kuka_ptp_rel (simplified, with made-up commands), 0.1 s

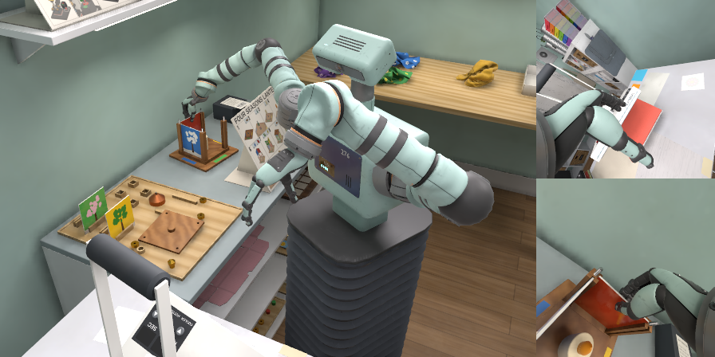R joints 86 129 -132 79 -100 28 -137, 135 -809 143, 0 0 -100, 29 -96 0, 0, tips 12 35 104, 20 45 105, 5 46 105. L joints 114 80 -65 97 131 -113 82, 471 259 512, 0 0 -100, -100 0 0, 81, tips 13 10 103, 18 -89 104, 3 -90 105. Torso joints 308. Base. Camera 863 839 1036, -46 -69 -55, -83 55 0

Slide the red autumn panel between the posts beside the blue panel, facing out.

R: PTP_REL {A1 0.03, A2 -0.21, A3 -0.43, A4 -0.02, A5 -0.05, A6 -0.42, A7 0.51}
